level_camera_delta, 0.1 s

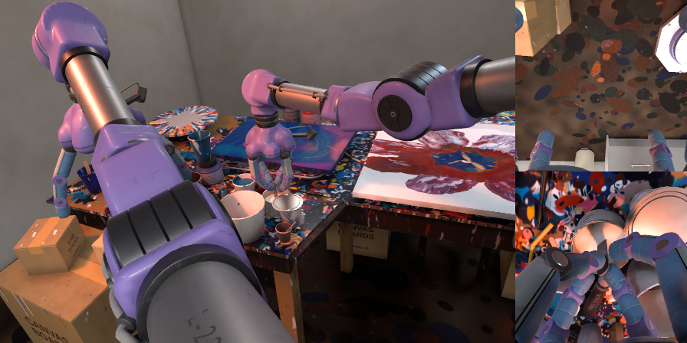R -25 561 871, 0 100 1, -82 1 -58, 3, tips 0 -7 177, 25 0 177, 0 16 178, -25 0 177. L -288 348 570, 0 100 0, 93 0 36, 195, tips 0 110 179, 110 0 179, 0 -110 179, -110 0 179. Camera 652, -7 51 86, 99 13 0

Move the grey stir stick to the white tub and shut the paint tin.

R500500500500500500497t500504497i500500500m500492498r500500500
